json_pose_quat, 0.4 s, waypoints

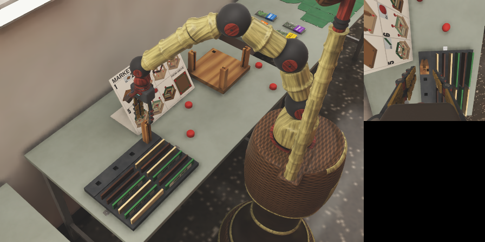R 618 196 1007, 1 0 -100, -99 17 -1, 50. Base. Camera -118 1140 2306, 34 -57 -75, -86 -50 0
{"arm": {"position": [0.618, 0.196, 1.007], "rotation": [0.004, -0.646, 0.764, -0.001], "gripper": 0.050}, "base": [0.000, 0.000, 0.000]}

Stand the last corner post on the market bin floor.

{"arm": {"position": [0.619, 0.195, 0.941], "rotation": [-0.001, -0.646, 0.764, 0.000]}}
